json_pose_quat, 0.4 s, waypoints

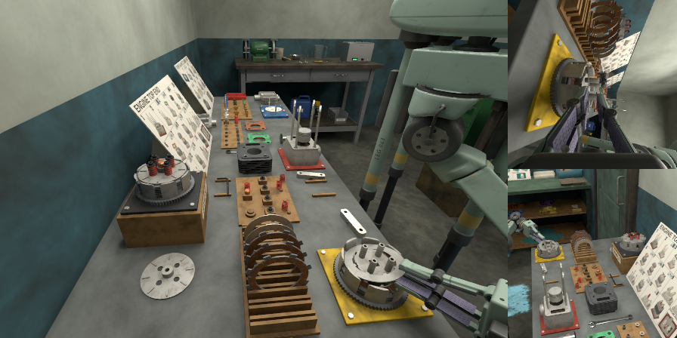R 538 102 80, -5 -97 -24, -1 -24 97, 14. Base. Camera 903 116 431, -58 -64 -51, -75 67 1
{"arm": {"position": [0.538, 0.102, 0.080], "rotation": [0.618, 0.786, -0.019, -0.014], "gripper": 0.014}, "base": [0.000, 0.000, 0.000]}

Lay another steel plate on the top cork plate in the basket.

{"arm": {"position": [0.539, 0.112, 0.082], "rotation": [0.613, 0.789, -0.025, -0.015], "gripper": 0.012}}
